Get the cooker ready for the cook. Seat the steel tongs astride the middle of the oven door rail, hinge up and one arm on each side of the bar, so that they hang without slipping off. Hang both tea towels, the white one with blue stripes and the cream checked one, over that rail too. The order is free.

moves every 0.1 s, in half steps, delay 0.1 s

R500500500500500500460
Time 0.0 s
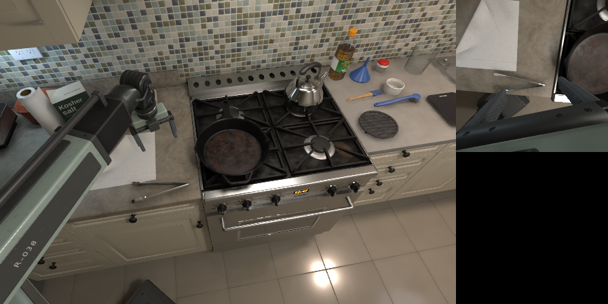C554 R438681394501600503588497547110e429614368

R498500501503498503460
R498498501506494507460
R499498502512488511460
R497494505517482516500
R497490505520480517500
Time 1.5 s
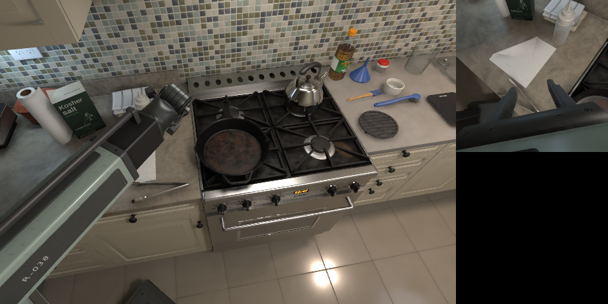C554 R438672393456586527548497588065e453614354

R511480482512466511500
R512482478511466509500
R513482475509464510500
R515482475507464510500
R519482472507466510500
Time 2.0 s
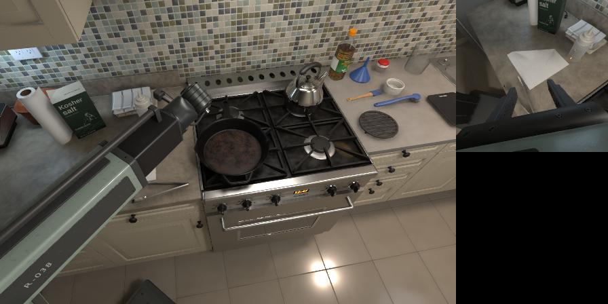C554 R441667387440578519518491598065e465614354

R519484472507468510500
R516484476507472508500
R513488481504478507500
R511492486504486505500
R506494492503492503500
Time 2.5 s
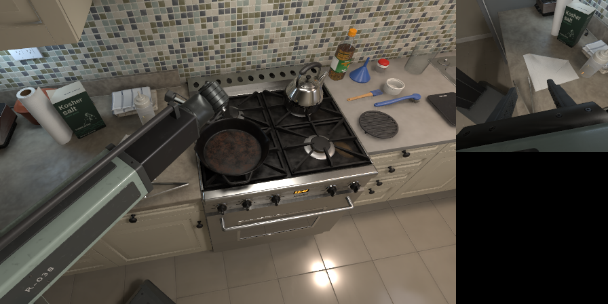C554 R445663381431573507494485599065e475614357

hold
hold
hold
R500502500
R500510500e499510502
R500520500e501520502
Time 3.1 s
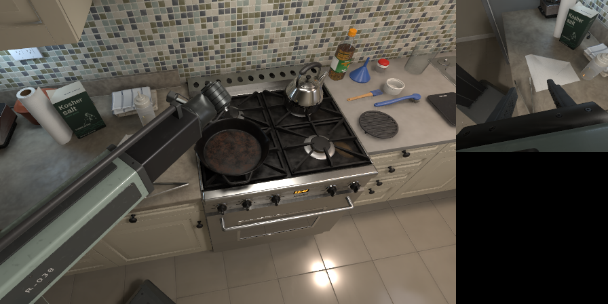C554 R445663380431572506492484598065e476614357

R500530500e501530502
R500536500e501536502
R500546500e497542503
R500554500e494544502
R500558500e492546502
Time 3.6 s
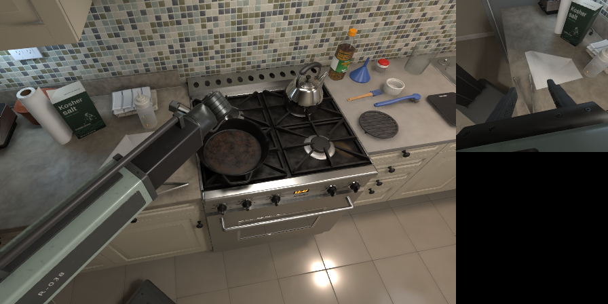C554 R445672380431572506492484598065e476622357

R500556500e494544502
R500552500e499544502
R500552500499500504500e499544502
R500552500e499546502
R500550500e498544501
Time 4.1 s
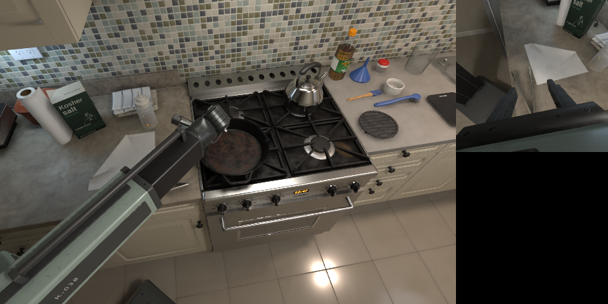C554 R445685381432573506492485599065e475635357

R500550500e500544500
R500550500e499544498
R500550500e498544501
R499550498e500544500
R499554498e498546499
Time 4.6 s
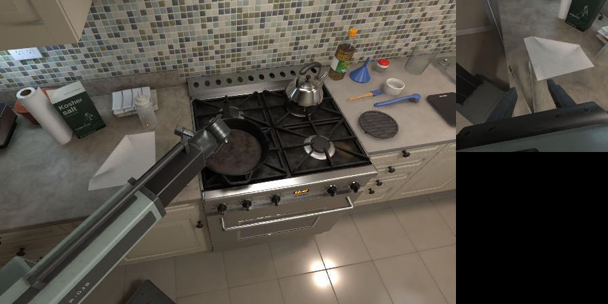C554 R445698381432573506492485599065e475647357

R500552500e498546501
R501550502e501544502
R500550500e500544500
R500550500e500544500
R500550500e498544501
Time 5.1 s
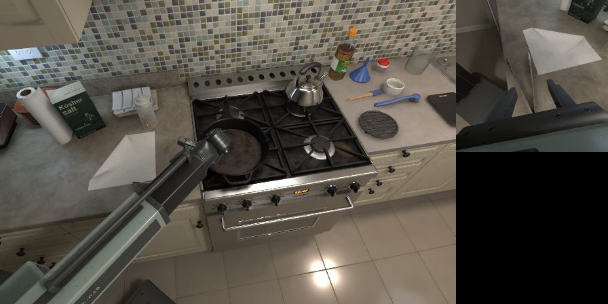C554 R445710380432573506492485599065e475660357

R500552500e498544501
R500552500e498546501
R500548500e500544500
R500542500e504544499
R502532499e506538498
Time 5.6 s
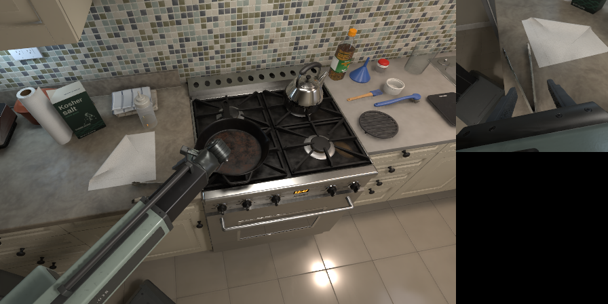C554 R445722381432573506492485599065e475673357

R502522499e504524499
hold
hold
hold
hold
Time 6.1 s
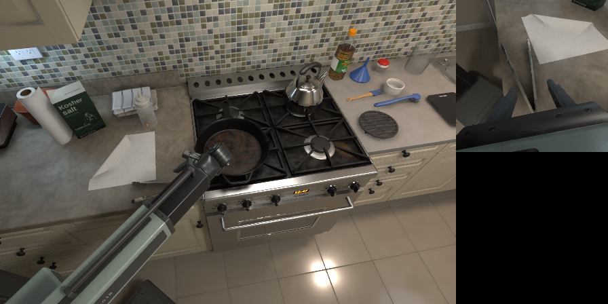C554 R445726380431572506492485599065e476678357

R499510498498498494500
R499520498495494489500
R499528498490492482500
R504532499489492478500
R505528496489492478500
R505526496490490480500
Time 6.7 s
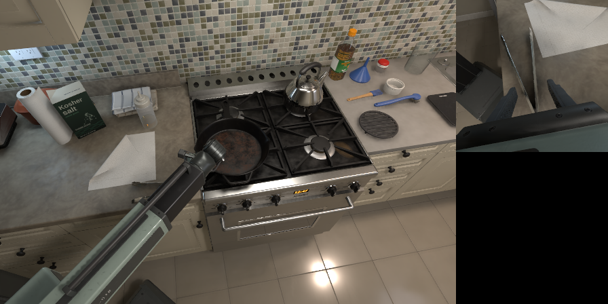C554 R446731380439579498486491599065e471678361

R506520498493492483500
R504514499495496489500
R502506499496498495500
R500502500
hold
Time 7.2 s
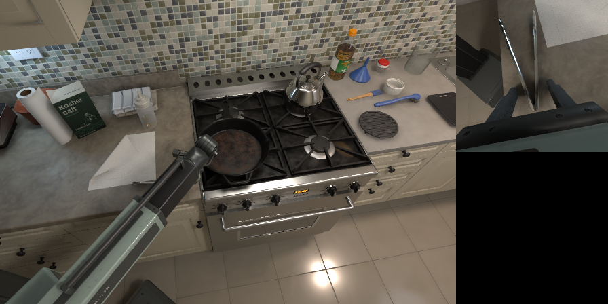C554 R447736380450586490480500598065e466678366

R499500498501500498460
R500500500500500500460
R500498500500500500460
hold
hold
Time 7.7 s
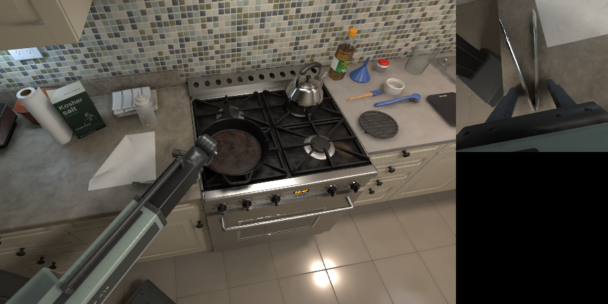C554 R447736380450586490480500598065e466678366

R500500500500500500460
R500500500500500500490
R500500500500500500490
R500500500500500500490
R500500500500500500493
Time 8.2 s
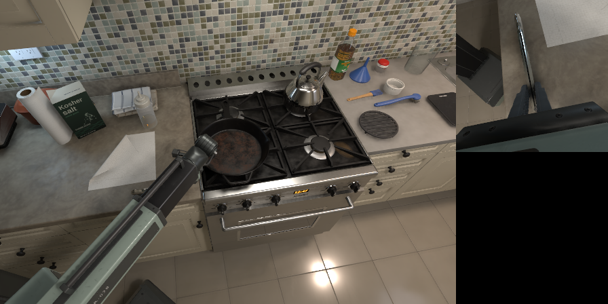C554 R447736380450586490480500598014e466678366

R500500500500500500493
R500500500500500500491
R500500500500500500493
R500500500500500500493
R500500500500500500493
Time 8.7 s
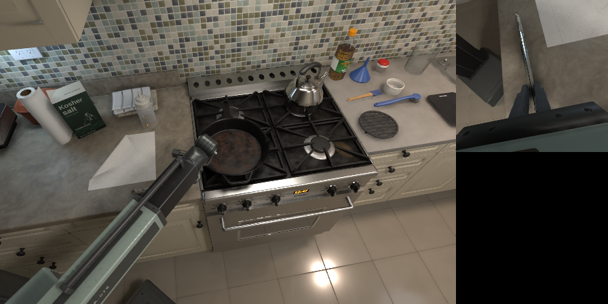C554 R447736380450586490480500598014e466678366

hold
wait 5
R498496501502502506500
R496488501505504511500
R496480501507506517500
R496472501508508521500
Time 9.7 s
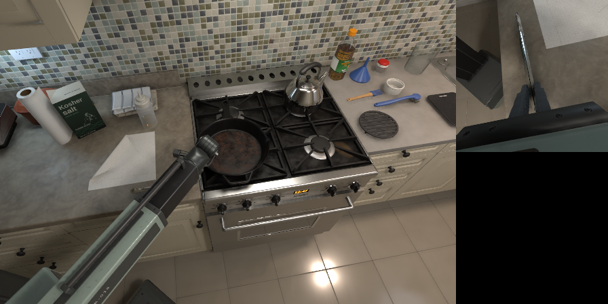C554 R446735380447585492481497598014e468678365

R497470503508508521500
R497472503508508519500
R499478502506506515500
R500484500505504509500
R500492500502502506500
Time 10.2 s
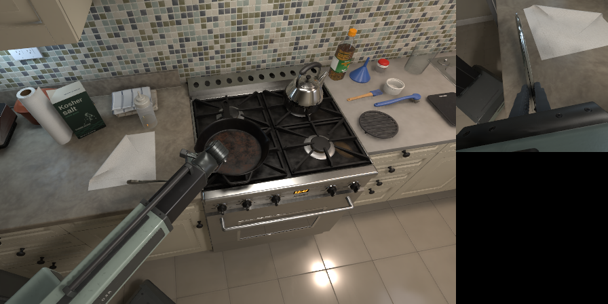C554 R445729380434575502489488599014e474678360

R500496500
hold
hold
R508498483504500501500
R514498464509500502500
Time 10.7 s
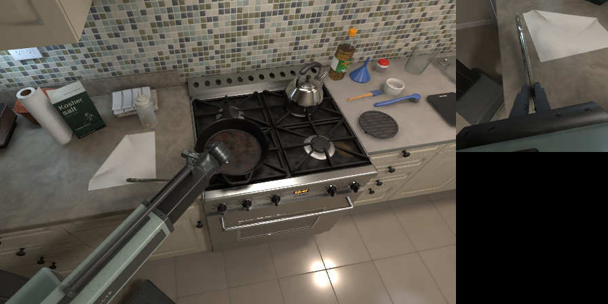C554 R446728380433574503490487599014e475678359

R523496443513500502500
R528498427515502500500
R538504416517502495500
R543512414517502489500
R550526423517504478500
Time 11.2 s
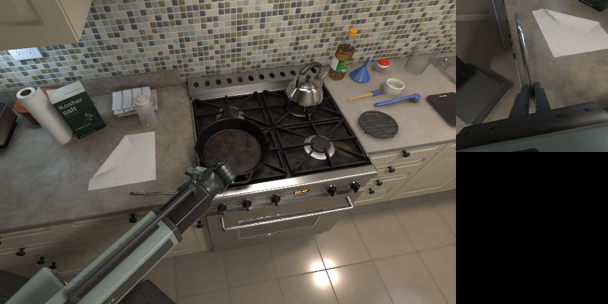C554 R452728365434574513491475596014e479678339

R555536433512504471500
R559540447509502466500
R563540460506502463500
R571536473503504462500
R578530483502504464500
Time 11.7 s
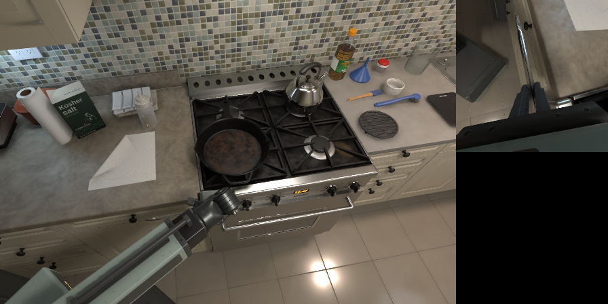C554 R467736348455586524486467593014e477678317

R588526493502506464500
R592520500502506464500
R595514503503506462500
R598508506503506462500
R601502510503506462500
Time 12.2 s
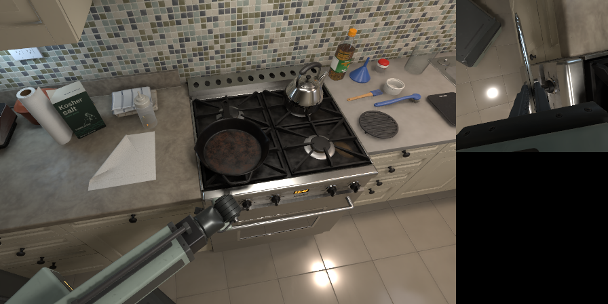C554 R490742346487595527480471593014e478678313

R604496513503506462500
R602490513504504463500
R603484515504504463500
R603478517503504462500
R602470520503504462500
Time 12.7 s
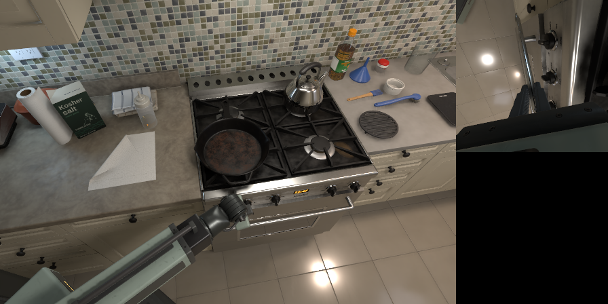C554 R516741348520593530474476594014e483678314

R599464523506502463500
R597460523506500463500
R595456524505500461500
R591450525505500461500
R585446527505498461500
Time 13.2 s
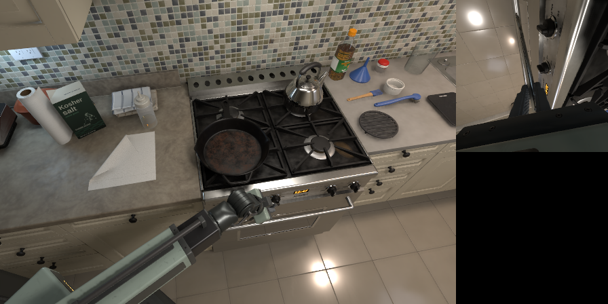C554 R542732353550580532468483593014e488678317

R581442528505496461500
R574440530506494463500
R567438530506494463500
R556442527505494467500
R543450525503496474500
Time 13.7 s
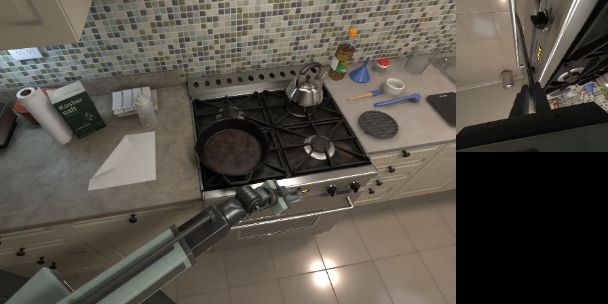C554 R563717360572558537460491591014e494678321

R531460520503496480500
R519472513502496487510
R510486505502498491507
R503494503
hold
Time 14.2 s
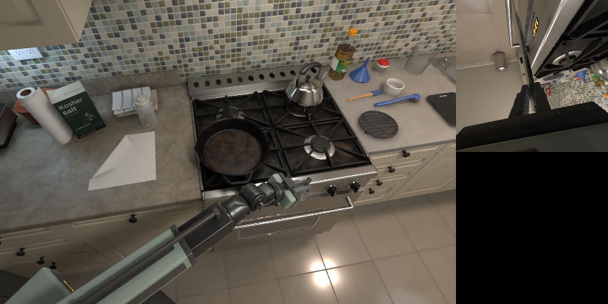C554 R570709363579546540456497590014e497678322

hold
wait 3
R500498500500500500506
hold
hold
R499500498
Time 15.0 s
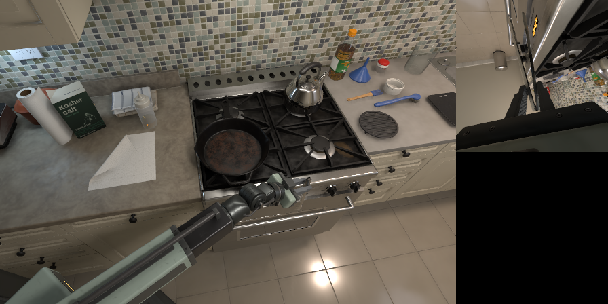C554 R570709364580545540456497590022e497678323

hold
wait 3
R500500500
R500506500e500508500
R500516500e500518500
R500528500e500528500
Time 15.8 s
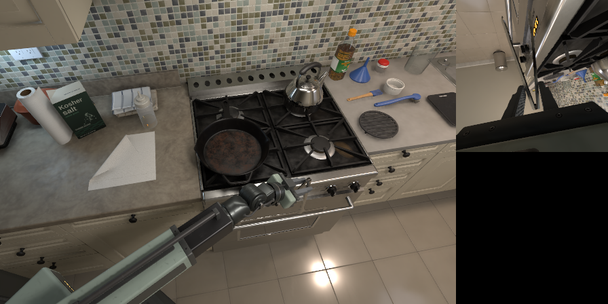C554 R570709364580545540456497590029e497679323

R500536500e500536500
R500542500e500542500
R500550500e502544501
R500558500e505546503
R500556500e502544501
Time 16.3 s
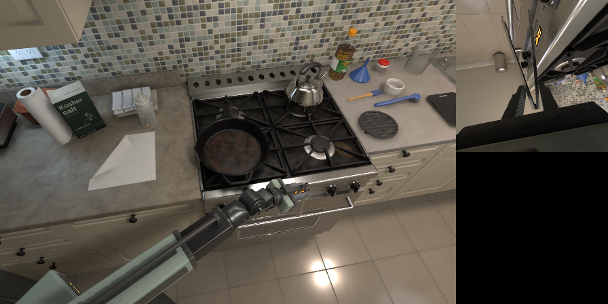C554 R571719364579546540456497590029e497689323

R500552500e502544501
R498548501e500544500
R498552501e500546500
R500550500e500546500
R500550500e502544499
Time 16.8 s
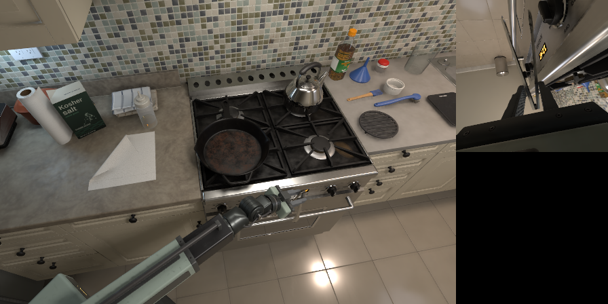C554 R570733364579547540457497590029e497701323

R500550500e500544500
R500550500e500544500
R500550500e500544500
R500548500e500544500
R500548500e500544500
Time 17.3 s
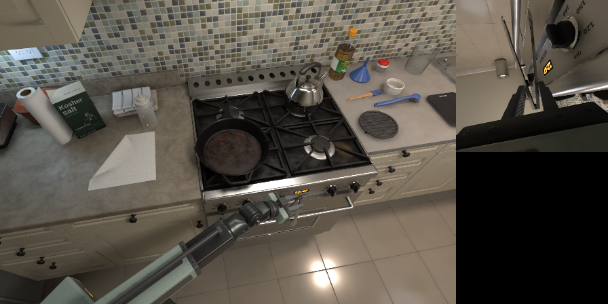C554 R571745364579547540457497590029e497714323

R499548498e500546500
R499550498e500544500
R500552500e502546499
R500552500e501544502
R500548500e500544500
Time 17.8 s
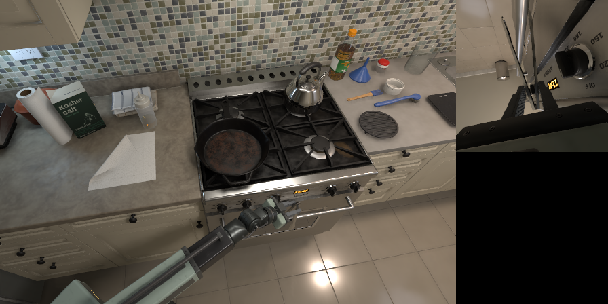C554 R571758364579547540457497590029e497726323

R498548501e500544500
R498550501e500546500
R500548500e500544500
R500544500e500546500
R500538500e497546497
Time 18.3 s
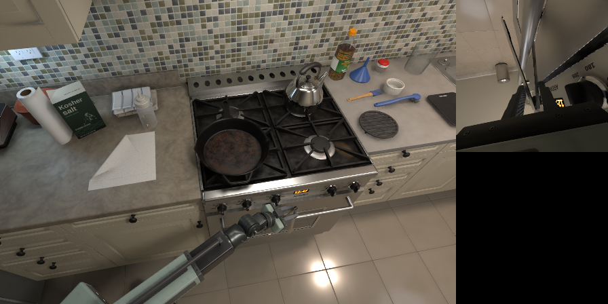C554 R570770364579547540456497590029e497739323

R500528500e498532499
R500516500e500518500
hold
hold
hold
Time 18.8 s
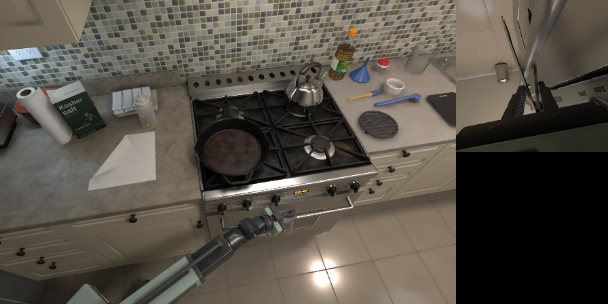C554 R570776364580545540456497590029e497746323

R500506500499500502503
R499512498497500505500
R499514498498500507500
R498512501497500505508
hold
R500502500500500500507
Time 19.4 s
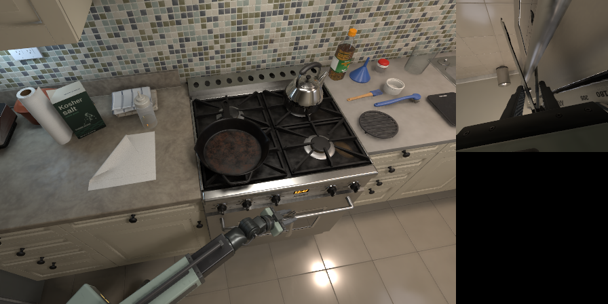C554 R570779364578549539457496590038e498746323

hold
R498500499500500500500
R488498493
R473494485501500498500
R457488475503500495500
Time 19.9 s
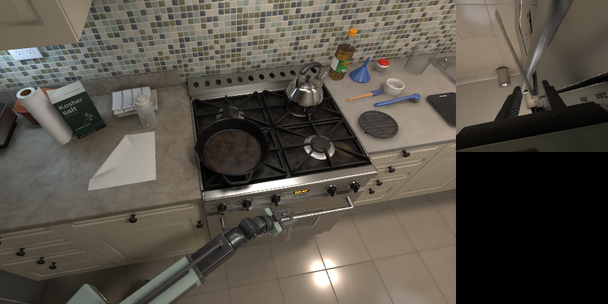C554 R569779363578549539457497590045e497746323

R447486463503500495500
R448490451503500495500
R453494441
R465498444
R475500451
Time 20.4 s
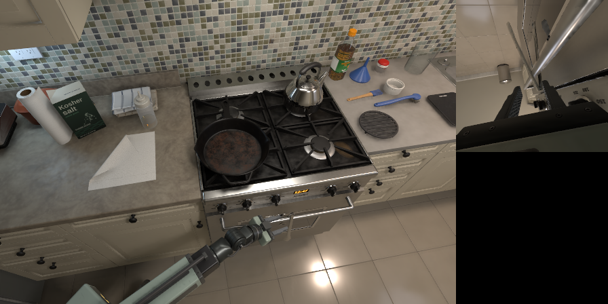C554 R557776352580545540456497590045e483746311

R483500463
R486500475
R494500487
hold
hold
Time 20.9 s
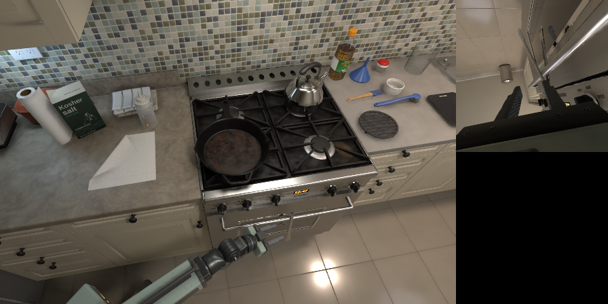C554 R552776344580545540456496590045e478746303

hold
hold
R500496500
R500486500e500486500
R500476500e500476500
R500466500e500466500
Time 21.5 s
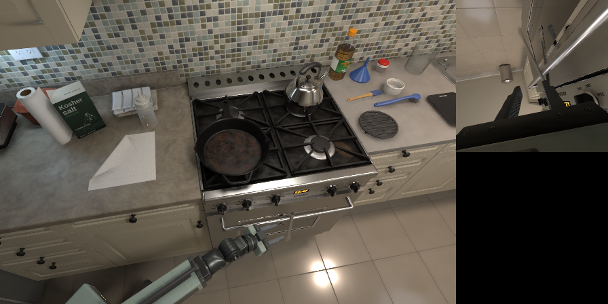C554 R552774344580545540457497590045e478745303

R500458500e500460500
R500450500e498456499
R500442500e495456497
R500444500e497454497
R500446500e498454499
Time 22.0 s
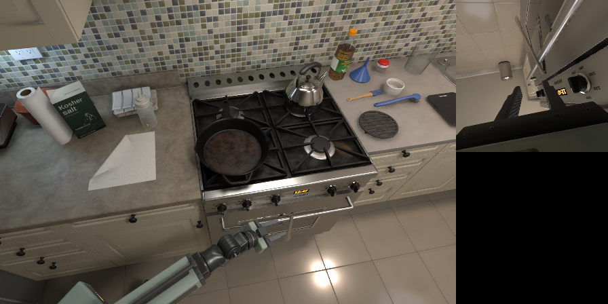C554 R552762344580544540456496590045e478734303

R500448500e498456499
R500448500e498456499
R500450500e500456500
R500450500e500454500
R500450500e499456498
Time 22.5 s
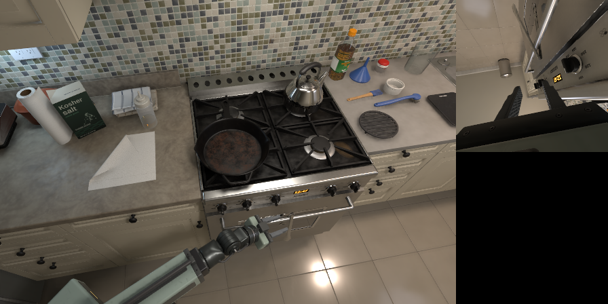C554 R552750344580544541456497590045e477721303

R500450500e499456498
R500446500e498454499
R500448500e498456499
R500450500e500456500
R500450500e499456498
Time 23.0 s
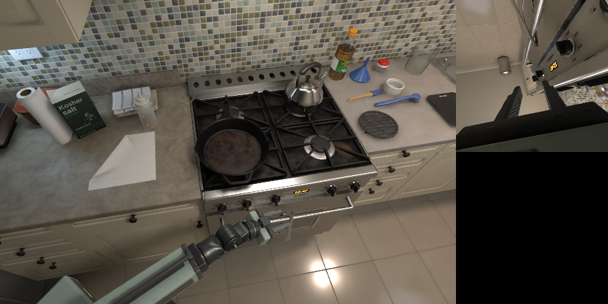C554 R552737344580544541456496590045e477709303

R500450500e500456500
R500450500e500454500
R500450500e499456498
R500450500e499456498
R500448500e499456498
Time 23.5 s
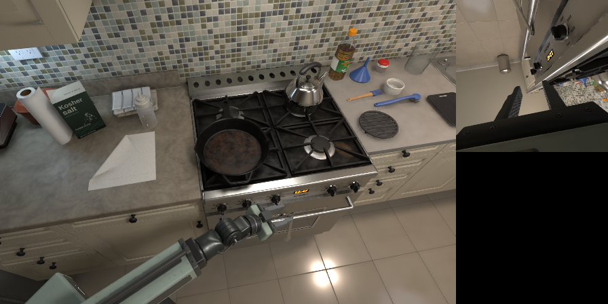C554 R552725344580544541456496590045e477696303

R500452500e500456500
R500458500e502456501
R500466500e502460501
R500478500e502474499
R500490500e500490500
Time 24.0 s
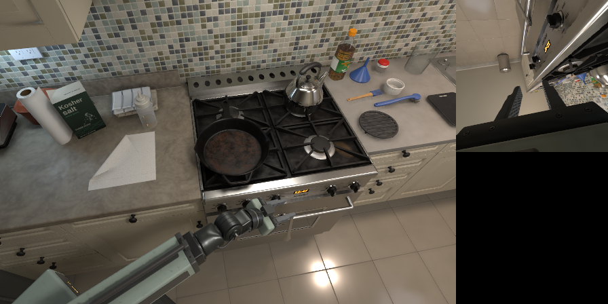C554 R552714344580545540457497590045e478684304

hold
hold
R491496517501498498510
R480490539503494497500
R466486562505490494500
R454482578504488493500
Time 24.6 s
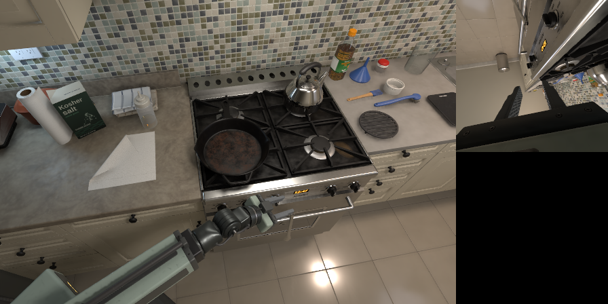C554 R550713348579544542455496589045e476683306

R445478589506486492500
R440476593508484491500
R435476590508482491500
R433476589508482491500
R428476588508482491500
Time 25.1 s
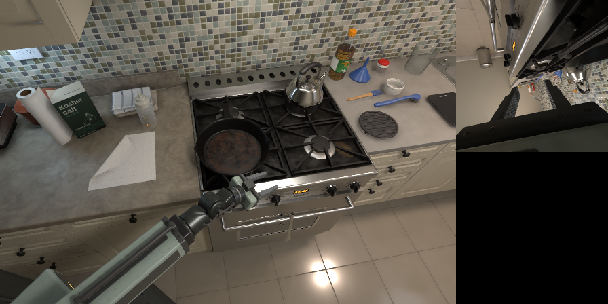C554 R536707370576536554444495583055e467683317

R425478585508482493500
R422482582507482496500
R420484580507482496500
R416488577505482496500
R415490573504484499500
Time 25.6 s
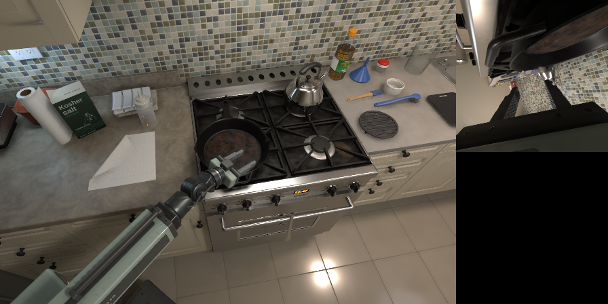C554 R516702393568528567431494573055e455683329

R411494572504484501500
R408498571503482503500
R409502565501482504500
R406506561499484504500
R403508560499484504500
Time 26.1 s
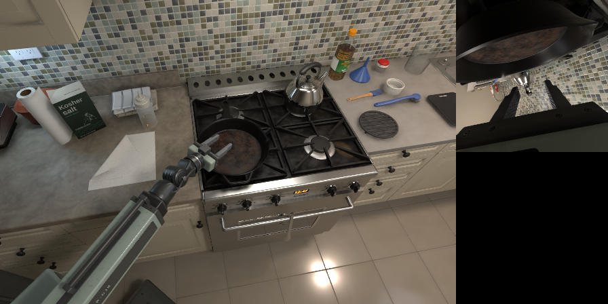C554 R493701412558527577422492562055e442683339

R400510557498484507500
R399514553498484507500
R400516549496484507500
R397520547494484508500
R396522543494486508500
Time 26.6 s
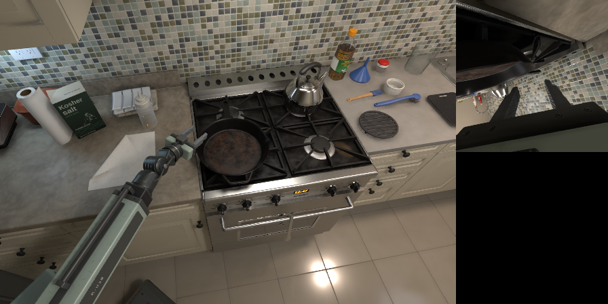C554 R467704426545531583415488551055e427683347

R396524537492486509500
R395526533492486509500
R392528530490484509500
R392528528490484509500
R393528526488484510500
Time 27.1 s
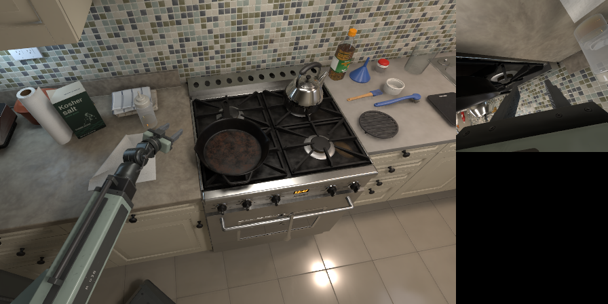C554 R439710437532540586410485541055e412683355

R391528526488486510500
R390528524488486508500
R392526524488486508500
R395526525488486508500
R394526529488486508500
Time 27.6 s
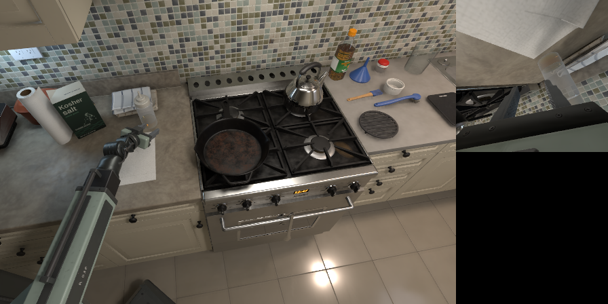C554 R410717443519551584407482531055e396683362

R396524535489488505500
R399522540489492505500
R407520553489496505500
R420516568490498503500
R444510585494504500500
